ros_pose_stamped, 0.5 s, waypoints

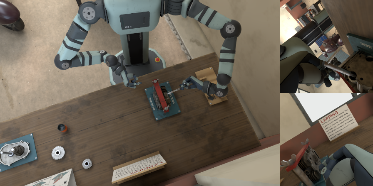R 378 -15 101, 28 95 -17, 96 -29 -1, 0, tips 17 37 67, 15 40 104, 5 37 62, -8 34 55. L 449 197 142, 18 -94 -28, 98 16 9, 0, tips 12 -52 97, 18 -36 103, 4 -24 94, -9 -37 47. Base. Camera 834 -45 1335, -31 2 -95, 13 99 -2
right_pose: {position: {x: 0.3780, y: -0.0151, z: 0.1006}, orientation: {x: -0.616, y: -0.453, z: -0.514, w: 0.390}}
right_gripper: {position: 0.0000}
right_thumb: {thumb_x: 0.0174, thumb_y: 0.0372, thumb_z: 0.0673}
right_index: {index_x: 0.0147, index_y: 0.0401, index_z: 0.1042}
right_middle: {middle_x: 0.0051, middle_y: 0.0368, middle_z: 0.0621}
right_ring: {ring_x: -0.0081, ring_y: 0.0341, ring_z: 0.0553}
left_pose: {position: {x: 0.4486, y: 0.1965, z: 0.1416}, orientation: {x: 0.536, y: 0.592, z: -0.361, w: 0.481}}
left_gripper: {position: 0.0000}
left_thumb: {thumb_x: 0.0124, thumb_y: -0.0519, thumb_z: 0.0971}
left_index: {index_x: 0.0184, index_y: -0.0356, index_z: 0.1027}
left_middle: {middle_x: 0.0035, middle_y: -0.0243, middle_z: 0.0945}
left_ring: {ring_x: -0.0086, ring_y: -0.0370, ring_z: 0.0467}
base: {forward: 0.0000, left: 0.0000, turn_left: 0.000}

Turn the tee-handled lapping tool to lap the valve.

right_pose: {position: {x: 0.3777, y: -0.0142, z: 0.1008}, orientation: {x: -0.616, y: -0.453, z: -0.514, w: 0.389}}
right_thumb: {thumb_x: 0.0178, thumb_y: 0.0370, thumb_z: 0.0675}
right_index: {index_x: 0.0149, index_y: 0.0395, index_z: 0.1040}
right_middle: {middle_x: 0.0052, middle_y: 0.0368, middle_z: 0.0620}
right_ring: {ring_x: -0.0081, ring_y: 0.0341, ring_z: 0.0552}
left_pose: {position: {x: 0.4282, y: 0.2006, z: 0.1315}, orientation: {x: 0.765, y: 0.242, z: -0.065, w: 0.593}}
left_thumb: {thumb_x: 0.0186, thumb_y: -0.0711, thumb_z: 0.0817}
left_index: {index_x: 0.0141, index_y: -0.0212, index_z: 0.0940}
left_middle: {middle_x: 0.0033, middle_y: -0.0234, middle_z: 0.0938}
left_ring: {ring_x: -0.0085, ring_y: -0.0363, ring_z: 0.0467}
base: {forward: -0.0001, left: -0.0001, turn_left: 0.000}
